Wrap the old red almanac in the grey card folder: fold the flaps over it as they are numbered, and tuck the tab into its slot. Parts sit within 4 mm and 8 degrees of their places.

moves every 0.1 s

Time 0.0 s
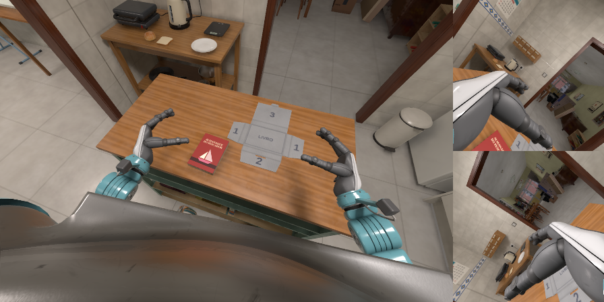C559 R560594311426487566564513575096t515488623i521606624m504606625e591597190 L466599331587504549549504413096t515512623i521394624m504394625e410598220

hold
hold
L500501502500500502500
L500502504500501504500
L500504506501501506500
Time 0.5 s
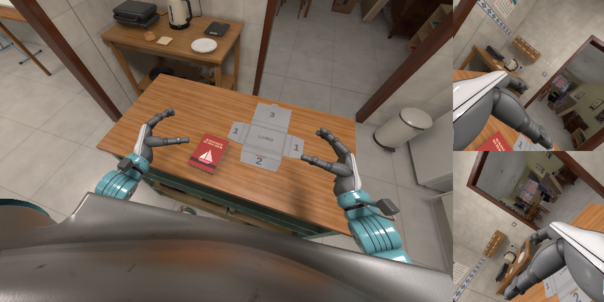C559 R560594311426487566564513575096t515488623i521606624m504606625e591597191 L466600333587508548548506413096t515512623i521394624m504394625e409598222

L499506509501501508500
L499506512501502510500e492501515
L499507514501503513500e490501518
L499509515501504516500e488500521
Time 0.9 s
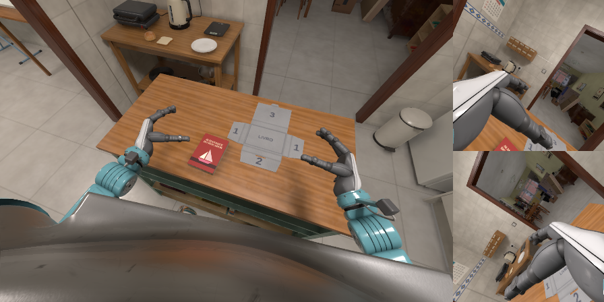C559 R560594311426487566564513575096t515488623i521606624m504606625e591597190 L466604338586521546543515411096t515512623i521394624m504394625e405598228

L498510516501505518500e486499524
L497509517502507520500e485497526
L497509518502508522500e485495528
L496508519503509523500e485493530
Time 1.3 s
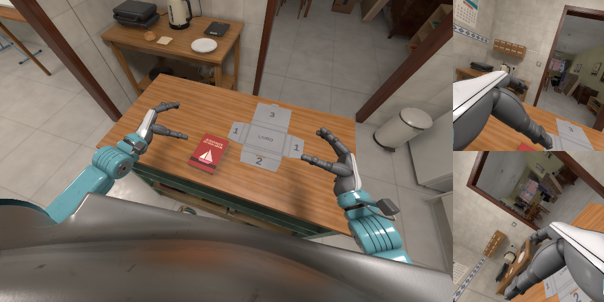C559 R560594311426487566564513575096t515488623i521606624m504606625e591597190 L465609345581545538527529408096t515512623i521394624m504394625e399597239

L494507519504511524500e484491531
L491505518504513525500e483488531
L490502516504514525500e483485531
L489500515505516524500e484483530
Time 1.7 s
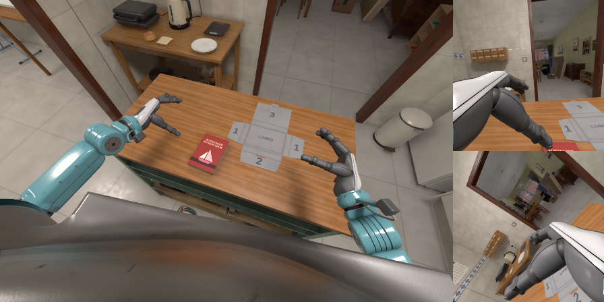C559 R560594311426487566564513575096t515488623i521606624m504606625e591597190 L461611352566570527496539408096t515512623i521394624m504394625e392592253

L487499514505517523500e485482529
L486496512505518520500e486480527
L485493510504518517500e487479525
L485490509505518514500e488478523
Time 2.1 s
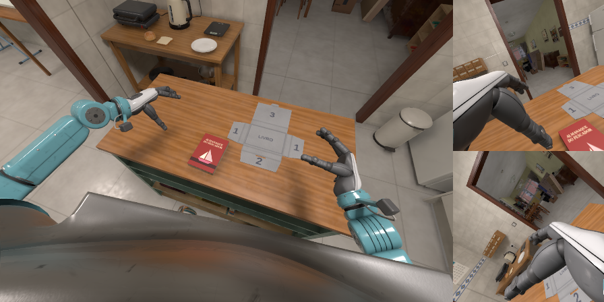C559 R560594311426487566564513575096t515488623i521606624m504606625e591597190 L454610357550585518461540417096t515512623i521394624m504394625e386583265

L485486508506518511500e489477520
L485481508507517508500e490477518
L485477507508516505500e491478515
L485474506509515504500e492479513
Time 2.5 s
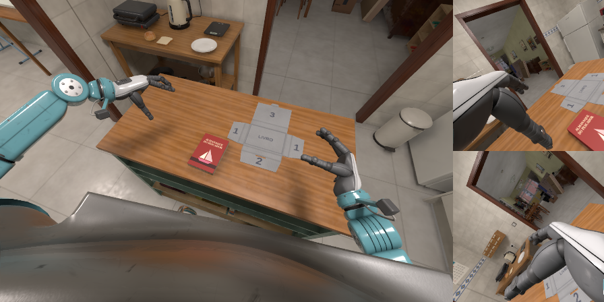C559 R560594311426487566564513575096t515488623i521606624m504606625e591597190 L447602360545588515438543434096t515512623i521394624m504394625e382574272

L486472506510514503500e493480511
L488473506510512501500e494482509
L489474505509510500500e495484507
L490476504509508500500e496486505
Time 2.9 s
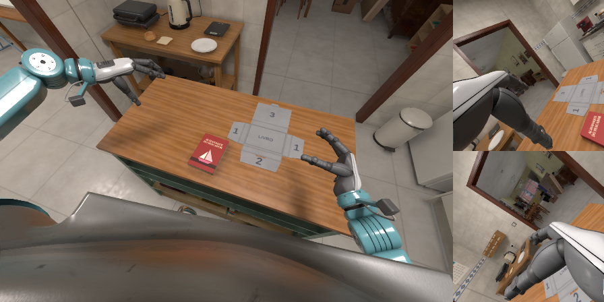C559 R560594311426487566564513575096t515488623i521606624m504606625e591597190 L442590362546586520428550452096t515512623i521394624m504394625e379566276

L492479503508506499500e496489503
L494484503506505499500e497492502
L496489502504503499500e498494502
L498494501
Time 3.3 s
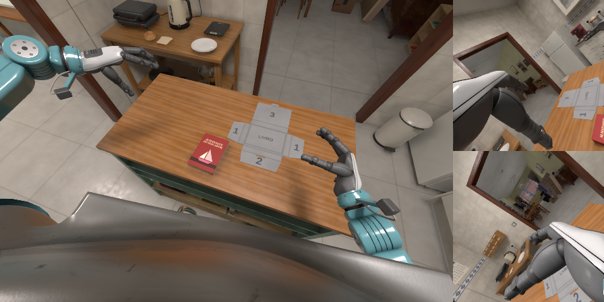C559 R560594311426487566564513575096t515488623i521606624m504606625e591597190 L440583364549584525426554461096t515512623i521394624m504394625e378562277

L499498500501500500500
L500500500
hold
hold
R500498507494508492500
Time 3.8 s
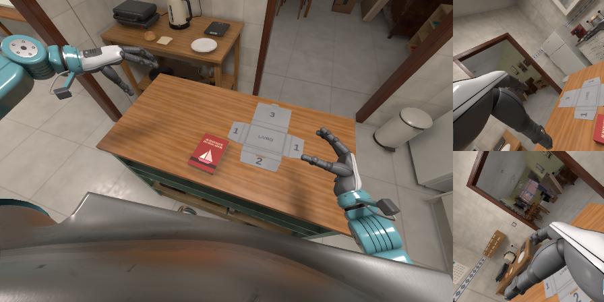C559 R560594311426487566564513575096t515488623i521606624m504606625e591597190 L440583364548584525426555461096t515512623i521394624m504394625e378562277

R500496515488515484500
R499495518486518481500
R500495519485519481500
R501496520484519482500
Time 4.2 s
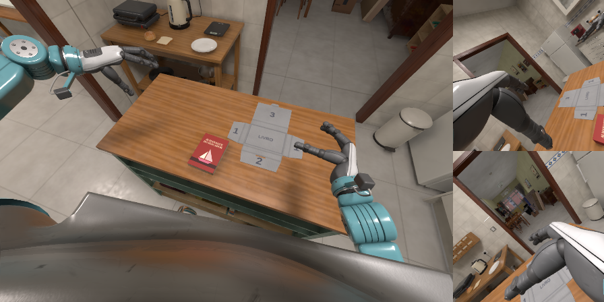C559 R560593319445518581583507555096t515488623i521606624m504606625e579605198 L440583364548584525426554461096t515512623i521394624m504394625e378562277

R500496521482519484500e470519552
R500497522480519486500e484513567
R501497523479518488500e493505578
R501497525477518490500e496496585
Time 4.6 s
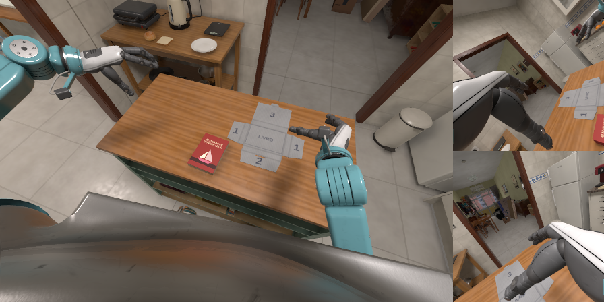C559 R562593328475550583596500529096t515488623i521606624m504606625e571611225 L440583364548584525426554461096t515512623i521394624m504394625e378562277

R501496527476518492500e490486586
R501496528475517495500e478478579
R501496527476515497500e478473568
R500497516484509499500e489479542
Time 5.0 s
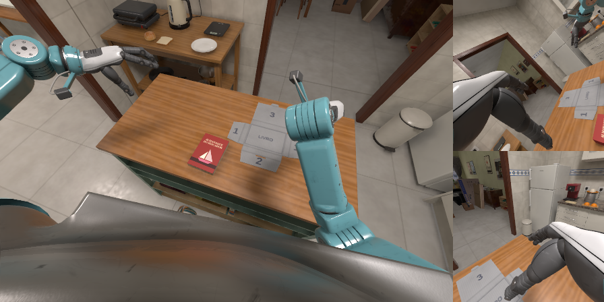C559 R563592339499578563600498505096t515488623i521606624m504606625e564603258 L440583364548584525426554461096t515512623i521394624m504394625e378562277

R501498505
R502500499499501500500
R501500499
hold
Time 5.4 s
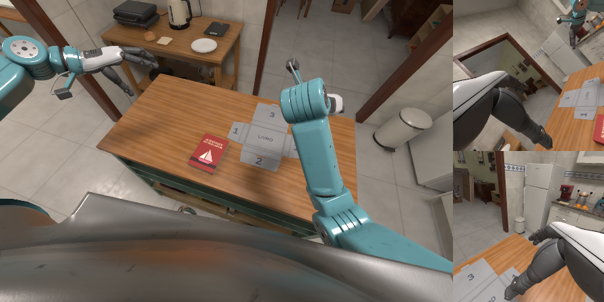C559 R563592340501581559600498502096t515488623i521606624m504606625e564601262 L440583364548584525426554461096t515512623i521394624m504394625e378562277

hold
hold
Rt500499500i500502500
Rt500493497i500508496m500504498
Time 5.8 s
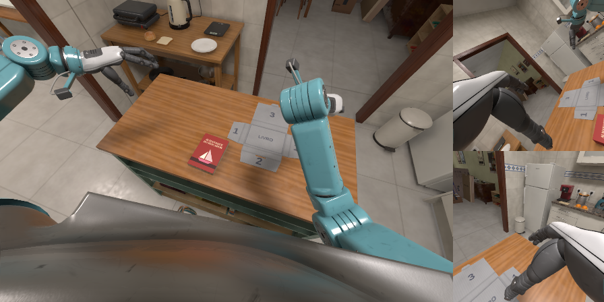C559 R563592340501581559600498502096t515488623i521606624m504606625e564601262 L440583364548584525426554461096t515512623i521394624m504394625e378562277

Rt498486493i500515492m500512493
Rt501481488i500520486m500518488
Rt502482486i500519485m500518486
Rt500489490i500512489m500512490
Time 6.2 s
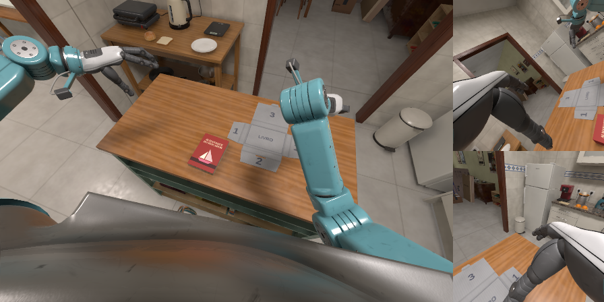C559 R563592340501581559600498502096t516469612i521624613m504623614e564601262 L440583364548584525426555461096t515512623i521394624m504394625e378562277

Rt500494495i500506494m500507494
Rt498498498
Rt500499499
Rt499500499 B500502499
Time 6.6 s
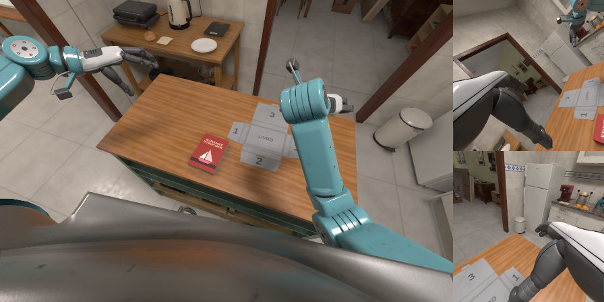C559 R563592340501581559600498502096t515464607i521630608m504630608e564601262 L440583364548584525426555461096t515512623i521394624m504394625e378562277

Rt501500499 B499507497
B498515493
B497523489
B496531485
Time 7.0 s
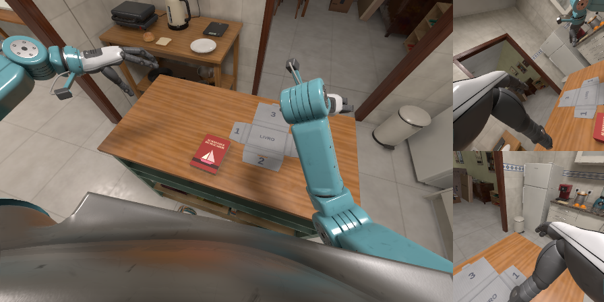C559 R563592340501581559600498502096t516464606i521630607m504630608e563601262 L440583364548584525426554461096t515512623i521394624m504394625e377562277

B495538481
B495545478
B494550476
B494555474
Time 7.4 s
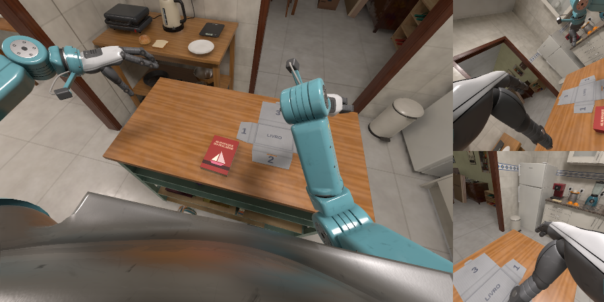C559 R563592340501581559600498502096t516464606i521630607m504630608e563601262 L440583364548584525426554461096t515512623i521394624m504394625e377562277

B493560471
B493564469
B493566468
B493567468
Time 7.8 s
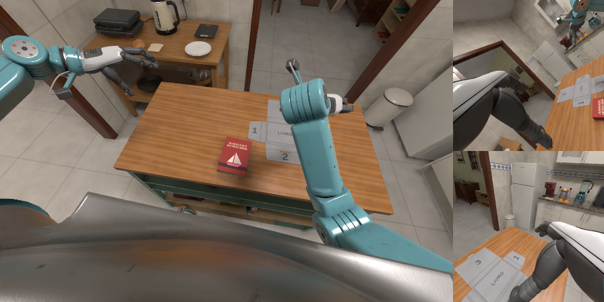C559 R563592340501581559600498502096t516464606i521630607m504630608e564601262 L440583364548584525426554461096t515512623i521394624m504394625e378562277

B492568467
B492569467
B493568467
B493566468
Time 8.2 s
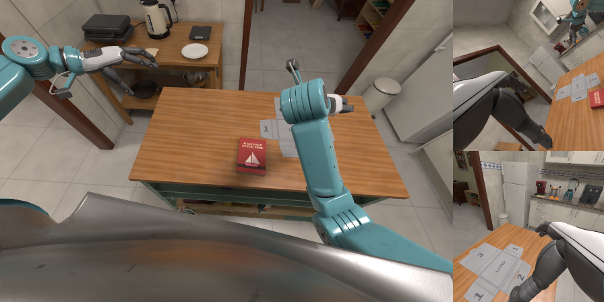C559 R563592340501581559600498502096t516464606i521630607m504630608e564601262 L440583364548584525426554461096t515512623i521394624m504394625e378562277

B493563470
B493559472
B494554474
B495549476
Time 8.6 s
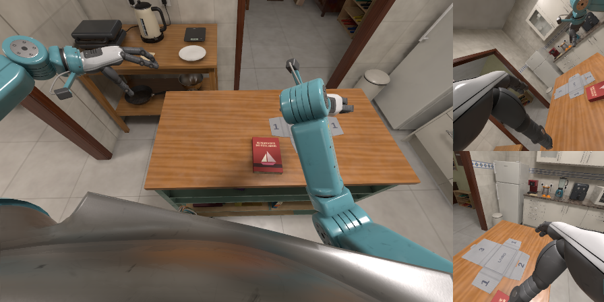C559 R563592340501581559600497502096t516464606i521630607m504630608e564601262 L440583364548584525426555461096t515512623i521394624m504394625e378562277

B495543479
B495537482
B496530485
B497523489
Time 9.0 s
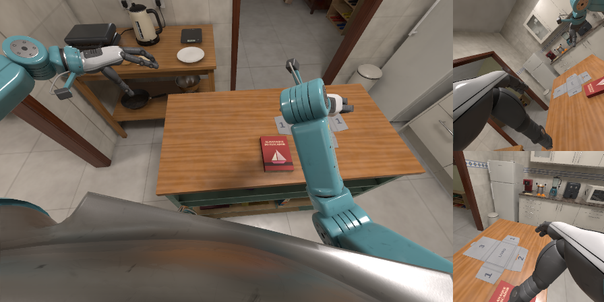C559 R563592340501581559600497502096t516464606i521630607m504630608e563601262 L440583364548584525426555461096t515512623i521394624m504394625e377562278

B498515493
B499507497
hold
hold
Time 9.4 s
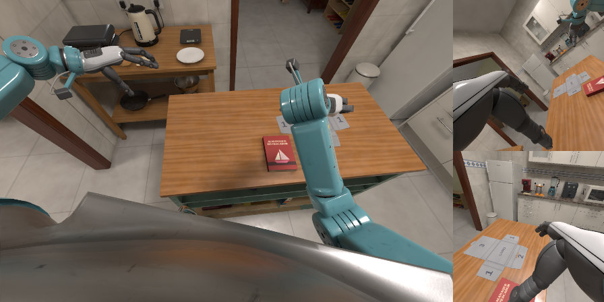C559 R563592340501581559600497502096t516464606i521630607m504630608e564601262 L440583364548584525426555461096t515512623i521394624m504394625e378562277

hold
hold
hold
R500502500 L500502500
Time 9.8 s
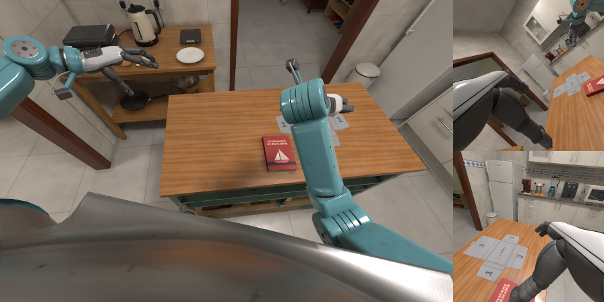C559 R563592340501581559600497502096t516464606i521630607m504630608e564601262 L440583364548584525426555461096t515512623i521394624m504394625e378562277

R501506500e500506500 L501505500e503514500
R500511500e500512501 L500511500e505524500
R500516500e500517502 L500517500e505529501
R500520501e500520501 L500520501e505531501
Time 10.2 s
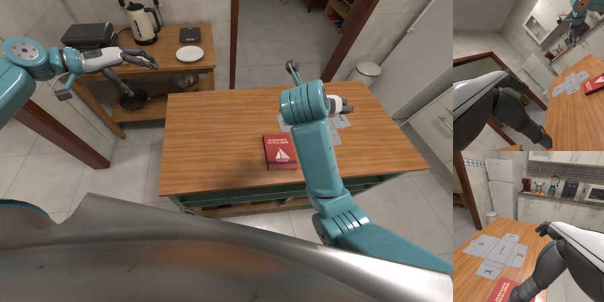C559 R563592340501581559600498502096t516464606i521630607m504630608e564601262 L440584363548584525426554461096t515512623i521394624m504394625e379566276

R500524500e500523500 L500524501e506533501
R500526500e500524498 L500526500e506533500
R500524500e501523500 L500524500e504530500
R500523500e501523501 L500522500e503528501
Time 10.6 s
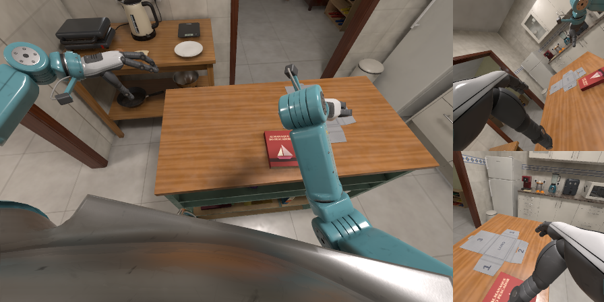C559 R563594338501581559600498502096t516464606i521630607m504630608e564602260 L439585362548584525426554461096t515512623i521394624m504394625e381571275

R500522500e500523502 L500522500e503527501
R500522500e500523502 L500522500e503527501
R500522500e499523502 L500522500e503527501
R500522500e498523501 L500522500e503527501
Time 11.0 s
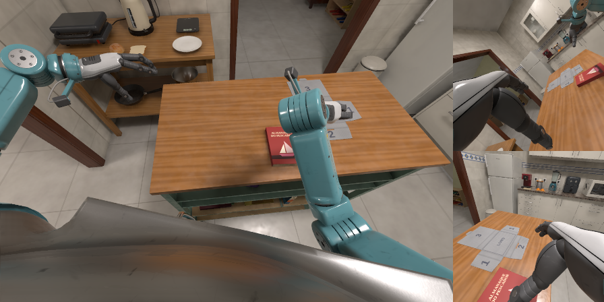C559 R562594336501581559600497502096t516464606i521630607m504630608e563603258 L439585360548584525426554461096t515512623i521394624m504394625e382573273

R500521500e498522502 L500521500e502525502
R500521500e498523502 L500521500e502525502
R500522500e497524501 L501522500499500500500e503526502
R500521500499500500500e497523502 L500520500e502525502
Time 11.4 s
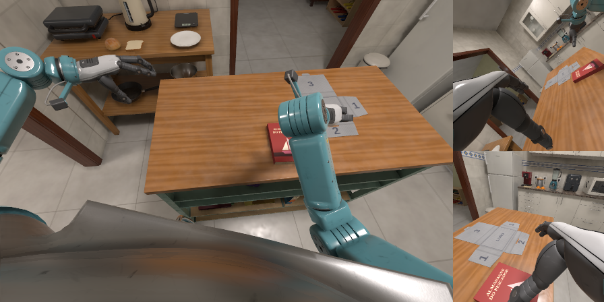C559 R562594334501581559600498502096t516464606i521630607m504630608e562604256 L438586357548584525426554461096t515512623i521394624m504394625e382575271

R500520500e497522502 L500520500e502525501
R500520500e497522501 L500521500e503525501
R500521500e497523500 L500521500e503525501
R500520500e497523501 L500519500e502524501
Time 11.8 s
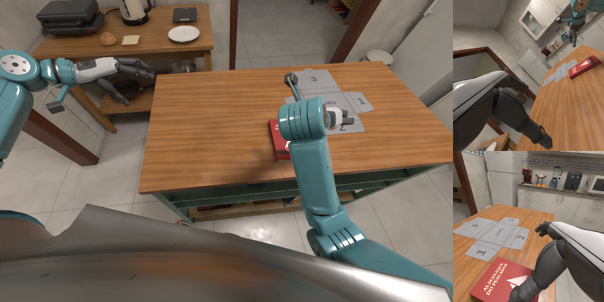C559 R561594331501581558600498502096t516464606i521630607m504630608e560604254 L438586355548584525426554461096t515512623i521394624m504394625e383577269

R500520500e497523502 L500520500e502525501
R500520500e497523501 L500521500e503526501
R500520500e497523501 L500520500e504526502
R500519500e497523501 L500519500e504526502
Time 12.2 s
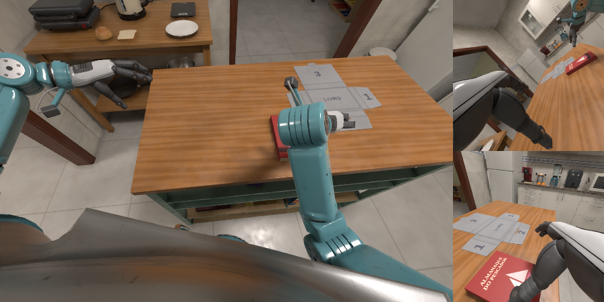C559 R561594328501581558600498502096t516464606i521630607m504630608e558605251 L437585352548584525426554461096t515512623i521394624m504394625e383579266

R500517500e497522503 L500517500e503525502
R500513500501500500500e498521506 L500513500e502523503
R500508500e499514505 L500508500501500500500e503518502
L500503500e503510501
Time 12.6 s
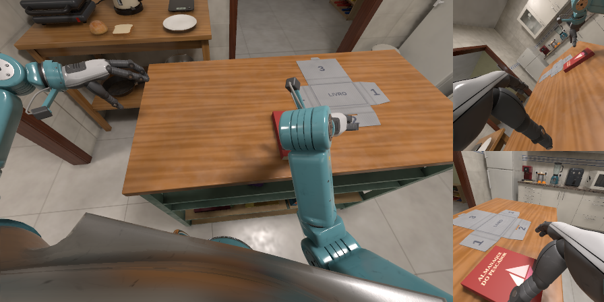C559 R560591325501581559600498502096t516464606i521630607m504630608e556605250 L436583348548584525426554461096t515512623i521394624m504394625e384580264

L500500499e502503500
hold
R500501500
hold
hold
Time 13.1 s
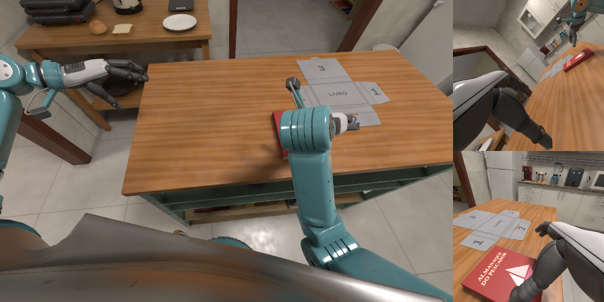C559 R560591325501581559600498502096t516464606i521630607m504630608e556605250 L436582348548584525426555461096t515512623i521394624m504394625e384581264

L500500500e490487497
Le480473494
Le478466494
Le481466496
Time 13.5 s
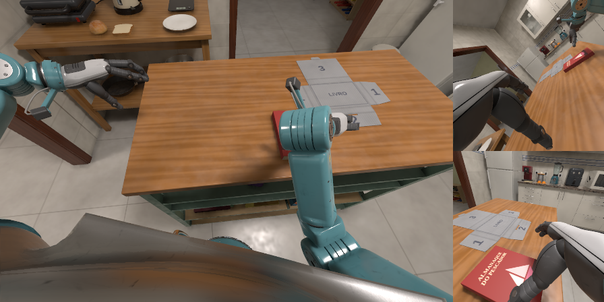C559 R560591325501581559600498502096t516464606i521630607m504630608e556605250 L436583348548584525426554461096t515512623i521394624m504394625e378572262

Le484467498
Le486467500
Le490472501
hold
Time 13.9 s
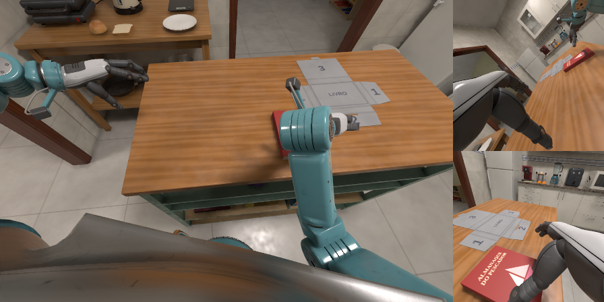C559 R560591325501581559600498502096t516464606i521630607m504630608e556605250 L436583348548584525426554461096t515512623i521394624m504394625e372558262

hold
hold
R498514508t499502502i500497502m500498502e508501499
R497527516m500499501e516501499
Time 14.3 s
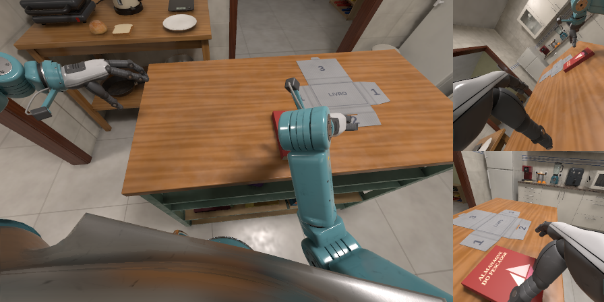C559 R560593326501581559600498502096t516464606i521629608m504630609e558605250 L436583348548584525426555461096t515512623i521394624m504394625e372558262

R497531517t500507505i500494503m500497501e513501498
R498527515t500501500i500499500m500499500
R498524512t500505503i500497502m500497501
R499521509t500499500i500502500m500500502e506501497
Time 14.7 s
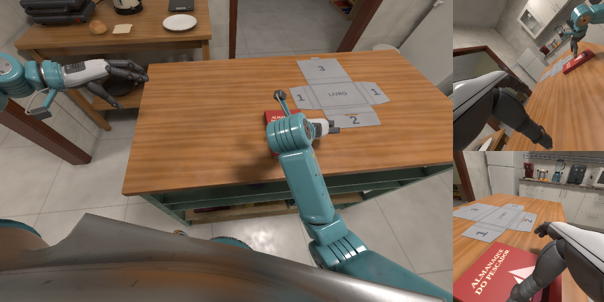C559 R559604332501581559600497502096t515468609i521625610m504627610e561606249 L436583348548584525426555461096t515512623i521394624m504394625e372558262

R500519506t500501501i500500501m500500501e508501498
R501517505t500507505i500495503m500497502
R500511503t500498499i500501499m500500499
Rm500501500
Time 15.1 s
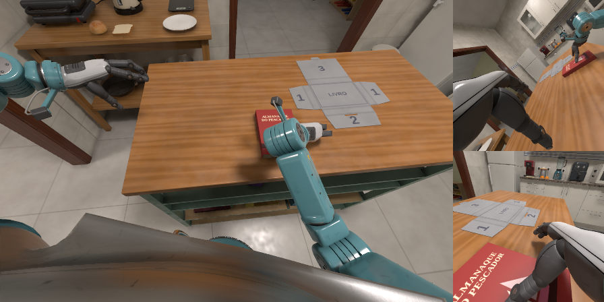C559 R559611335500581559600499502096t517468610i521623612m504625612e563606248 L436582348548584526426555461096t515512623i521394624m504394625e372558262

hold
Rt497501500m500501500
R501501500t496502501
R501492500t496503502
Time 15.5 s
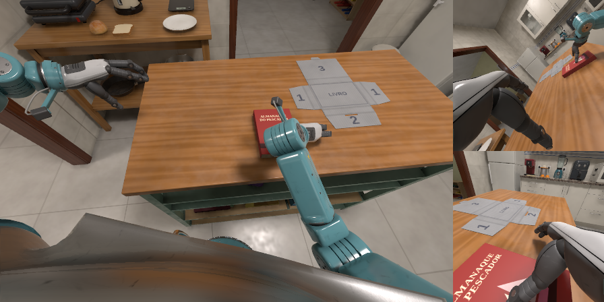C559 R558612335499581559600499502096t517464607i521627609m504627611e562606248 L436583348548584525426555461096t515512623i521394624m504394625e372558262

R499483500t496504503
R490479499
R479482498500499499500t501500500e495493514
R470491498e498492516
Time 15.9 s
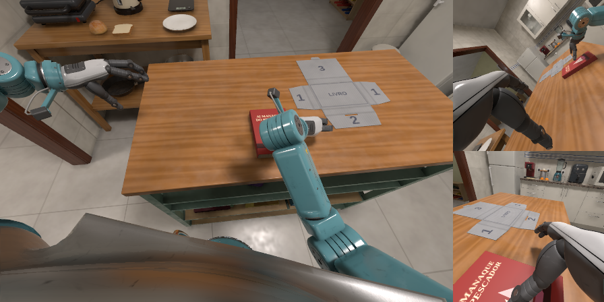C559 R554604335500581559600498503096t514467609i521627609m504627611e560604252 L436583348548584525426555461096t515512623i521394624m504394625e372558262

R466500498500499500500e498492516
R473509501e500494511
R484516504e503496506
R493520506e503499501
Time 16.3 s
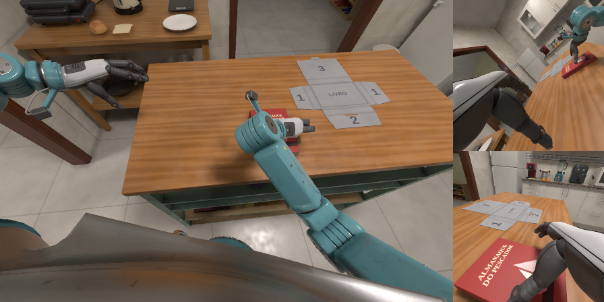C559 R543607335500581559600497503096t515467609i521627609m504627611e560602257 L436583348548584525426554461096t515512623i521394624m504394625e372558262

R498518506
R500511504
R500504501
hold
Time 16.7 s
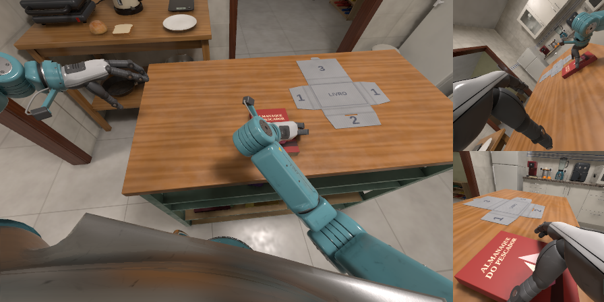C559 R542612337500581559600498504096t516466608i521627609m504627611e560602257 L436583348548584525426555461096t515512623i521394624m504394625e372558262

hold
R501492500t499501501
R500483499e503495509
R496480497500499499500e498496507
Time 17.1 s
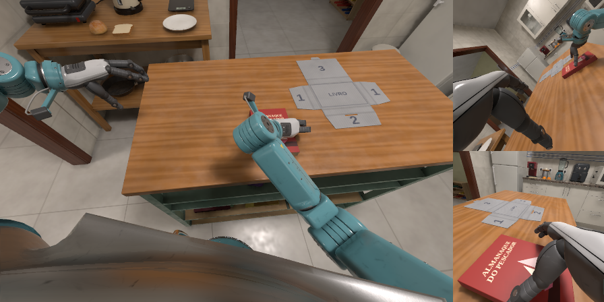C559 R542608336500581559600498504096t515466609i521627609m504627611e561601258 L436583348548584525426555461096t515512623i521394624m504394625e372558262

R492485494500498499500e491500499
R492499497500498500500e494502497
R496513502e504501500
R499519505e510499502
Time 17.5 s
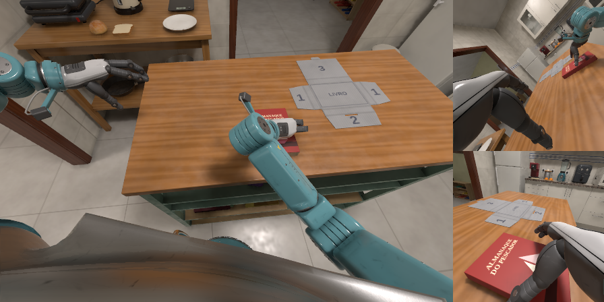C559 R540609336499581559600497506096t515466609i521627609m504627611e560601258 L436583348548584525426555461096t515512623i521394624m504394625e372558262

R500517505e507499501
R500510503
R500504501
hold
hold
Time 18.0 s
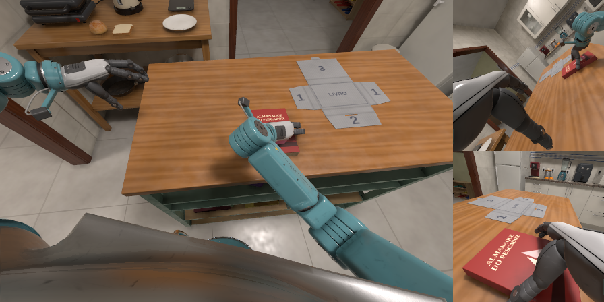C559 R540612337499581559600497506096t515466609i521627609m504627611e561601258 L436583348548584525426555461096t515512623i521394624m504394625e372558262

Rt500502503i500498502m500497503
Rt500509507i500492507m500491507
Rt500512508i500489509m500488509
Ri500487509m500487509
Rt500502502i500486508m500487507
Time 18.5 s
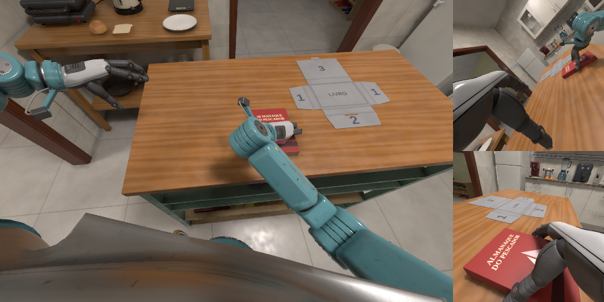C559 R540612337498581559600498506096t515474615i521618617m504618619e561601258 L436583348548584525426555461096t515512623i521394624m504394625e372558262

Rt500498498i500496501m500498499
Rt499508503i499492502m500497498
Rt500522508i499487503m500495499
Rt500525509i499485504m500493501
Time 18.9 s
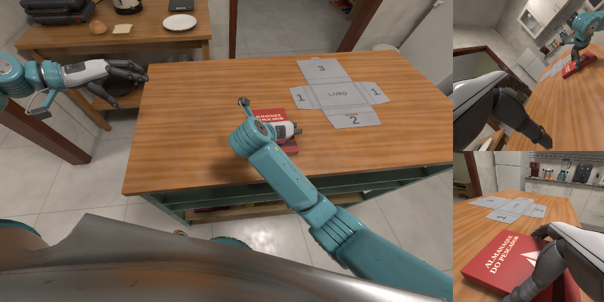C559 R540612337499581559600497506096t516476616i521614619m504614619e561601258 L436583348548584525426555461096t515512623i521394624m504394625e372558262

Rt500524508i499481506m500489503
Rt500526507i499480507m500488504
hold
Rm500488503
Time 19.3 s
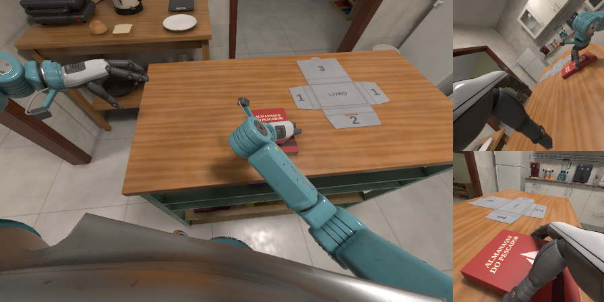C559 R540612337499581559600497506096t516479618i522614620m504614621e561601259 L436583348548584525426555461096t515512623i521394624m504394625e372558262

Rt500525507
hold
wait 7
R501498500
R501492500
